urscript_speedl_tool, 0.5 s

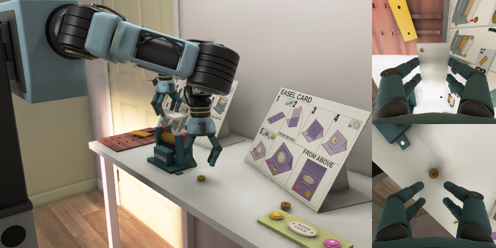R 35 405 1024, 1 99 -12, 99 0 11, 36, tips 18 -26 131, 19 26 131, -19 26 131, -19 -26 131. L -89 361 1469, -1 100 0, 80 0 60, 47, tips 19 31 130, 19 -32 131, -19 -32 131, -19 32 131. Base. Camera 479, -1 27 96, 100 3 0

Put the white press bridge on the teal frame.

speedl(in_tool([-0.001, 0.000, 0.000, 0.00, 0.00, 0.00]), a=5) # right
rq_move(172) # right
set_thumb([0.000, 0.000, 0.000]) # right
set_index([0.000, 0.000, 0.000]) # right
set_middle([0.000, 0.000, 0.000]) # right
set_ring([0.000, 0.000, 0.000]) # right
speedl(in_tool([-0.209, -0.091, -0.062, 0.00, 0.00, 0.00]), a=5) # left
rq_move(180) # left
set_thumb([0.000, 0.000, 0.000]) # left
set_index([0.000, 0.000, 0.000]) # left
set_middle([0.000, 0.000, 0.000]) # left
set_ring([0.000, 0.000, 0.000]) # left
set_base([0.000, 0.000, 0.000])
